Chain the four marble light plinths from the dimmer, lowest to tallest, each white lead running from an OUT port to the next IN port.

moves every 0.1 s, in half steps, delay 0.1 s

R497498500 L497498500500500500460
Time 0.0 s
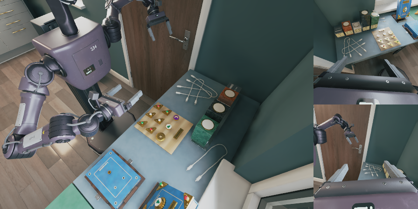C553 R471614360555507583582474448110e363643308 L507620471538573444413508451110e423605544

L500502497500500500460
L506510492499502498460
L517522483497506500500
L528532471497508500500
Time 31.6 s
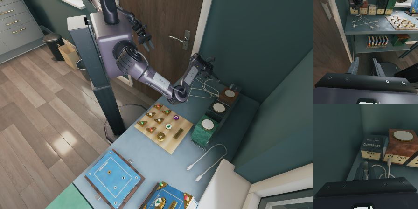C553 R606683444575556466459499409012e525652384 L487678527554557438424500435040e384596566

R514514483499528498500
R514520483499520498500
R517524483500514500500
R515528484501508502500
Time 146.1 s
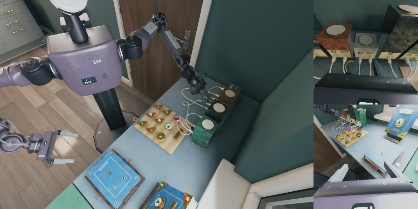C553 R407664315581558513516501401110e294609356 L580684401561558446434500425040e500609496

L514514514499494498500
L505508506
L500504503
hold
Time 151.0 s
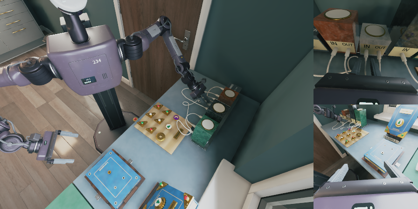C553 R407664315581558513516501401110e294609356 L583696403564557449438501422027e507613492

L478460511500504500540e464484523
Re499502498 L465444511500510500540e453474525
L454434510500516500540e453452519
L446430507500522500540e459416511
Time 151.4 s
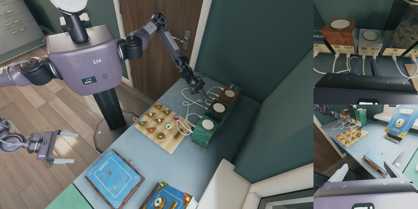C553 R407664315581558513516501401110e294609356 L577685405561557446434501425038e499609497

L439432502498526501540e462406501
L443440498498526501540e463414497
L452450499499524498537e467434492
L466466500499518498500e474460494
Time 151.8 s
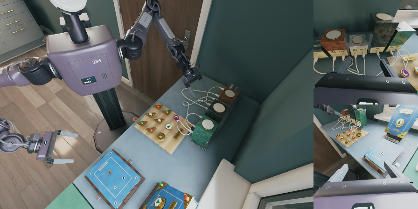C553 R407664315581558513516501401110e294609356 L565672405550558435421500439095e490591497

L480478501500512500500e483478499
L491488502e493490498
hold
hold
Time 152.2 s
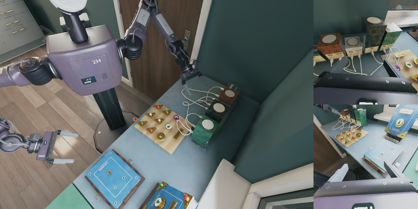C553 R407664315581558513516501401110e294609356 L561668405545558432416501445110e486584497

hold
hold
hold
L500500503
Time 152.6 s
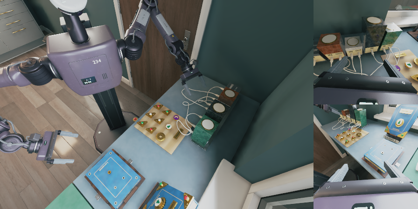C553 R407664315581558513516501401110e294610356 L561668405545558432416501445110e486584497

hold
L500500503
hold
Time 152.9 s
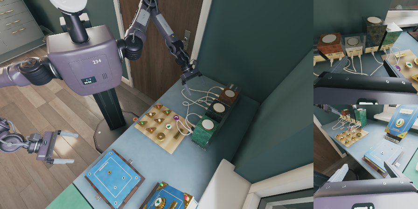C553 R407664315581558513516501401110e294610356 L561668405545558432416501445110e486584497

hold
hold
hold
hold
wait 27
done
